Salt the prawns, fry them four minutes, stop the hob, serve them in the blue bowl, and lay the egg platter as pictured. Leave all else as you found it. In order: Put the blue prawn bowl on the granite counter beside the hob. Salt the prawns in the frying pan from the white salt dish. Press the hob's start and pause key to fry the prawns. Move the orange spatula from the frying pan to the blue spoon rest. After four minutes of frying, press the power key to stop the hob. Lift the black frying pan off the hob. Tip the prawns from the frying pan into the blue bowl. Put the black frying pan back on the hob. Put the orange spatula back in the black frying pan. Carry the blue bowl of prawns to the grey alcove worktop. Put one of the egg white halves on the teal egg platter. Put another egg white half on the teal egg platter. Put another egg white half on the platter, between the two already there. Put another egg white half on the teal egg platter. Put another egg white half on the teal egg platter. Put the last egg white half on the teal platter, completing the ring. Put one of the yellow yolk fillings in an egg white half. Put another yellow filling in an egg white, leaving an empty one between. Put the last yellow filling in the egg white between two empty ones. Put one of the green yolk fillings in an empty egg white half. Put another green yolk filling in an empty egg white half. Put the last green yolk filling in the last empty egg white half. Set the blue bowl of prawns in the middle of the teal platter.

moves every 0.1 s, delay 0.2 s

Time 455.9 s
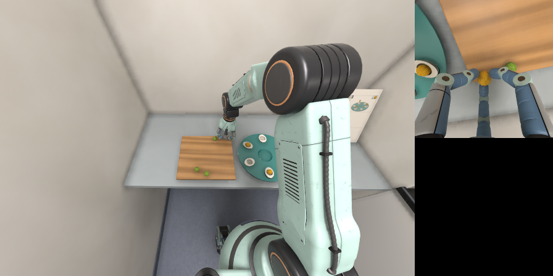C554 R525657364500600500429500570022t500482646i517509646m483510646e540533302 E500554

R550500493500507500500
R550500493500507499500
R550500492499506499500
R550500493499506499500
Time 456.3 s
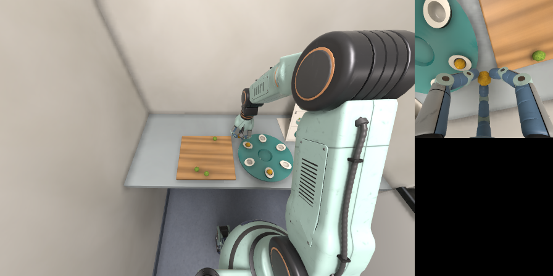C554 R546651360499600501436499577022t500482646i517509646m483510646e549528297 E500554

R550500493500506499500
R550500492500507499500
R551500492500507500500
R550501493500506500500
